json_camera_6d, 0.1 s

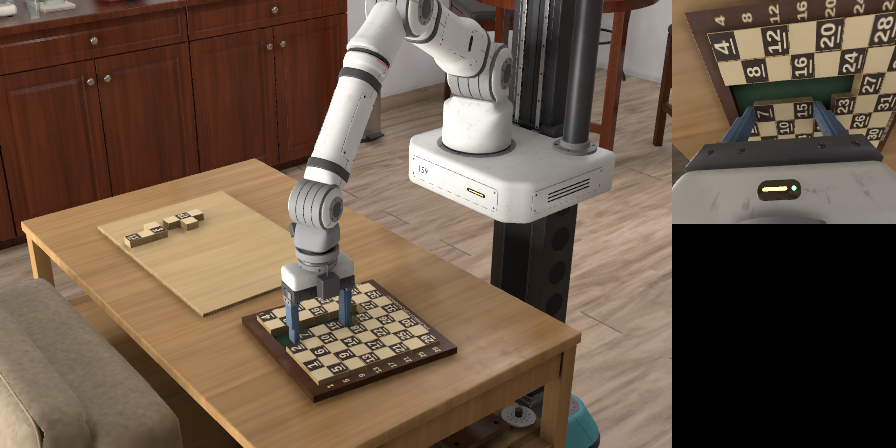R -27 172 1518, 2 90 43, 87 -22 43, 83. Base. Camera 835, -2 -90 -43
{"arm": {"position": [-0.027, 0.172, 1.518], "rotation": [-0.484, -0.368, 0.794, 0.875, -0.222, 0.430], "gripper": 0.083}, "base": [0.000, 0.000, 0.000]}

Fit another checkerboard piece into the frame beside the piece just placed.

{"arm": {"position": [-0.028, 0.172, 1.518], "rotation": [-0.484, -0.369, 0.794, 0.875, -0.222, 0.430], "gripper": 0.098}, "base": [0.000, 0.000, 0.000]}
